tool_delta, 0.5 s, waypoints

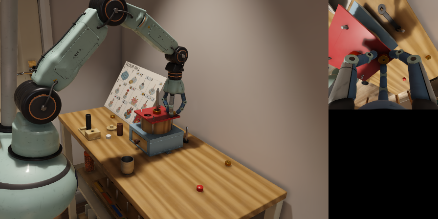R 62 471 1204, 0 100 0, 75 0 -66, 33, tips 0 -25 147, 22 12 147, -21 13 147. Base. Camera 641, 2 36 93, 100 -5 0

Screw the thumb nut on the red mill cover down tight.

R500500500500500374474t500509499i490495499m509495498 B500500500
